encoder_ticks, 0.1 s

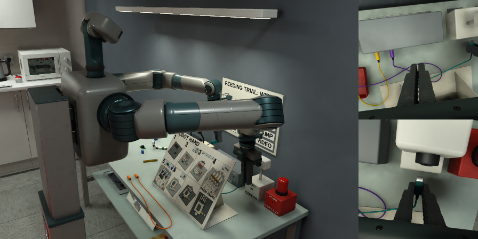R joints 97 31 -123 96 86 -57 64, 647 -198 903, 10 0 -99, 2 -100 0, 16. L joints 85 22 -87 93 85 -81 73, 641 13 1025, 7 -17 -98, 2 -98 17, 3. Torso joints 790. Base. Camera -250 -1089 1638, 48 80 -34, 86 -51 1
3147,2406,646,3141,3031,1396,2781,16,3019,2294,1061,3111,3010,1126,2884,3,790,0,0,2048

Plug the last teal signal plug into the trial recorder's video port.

3107,2393,632,3112,3002,1430,2788,0,3019,2293,1061,3111,3011,1126,2883,0,790,0,0,2048
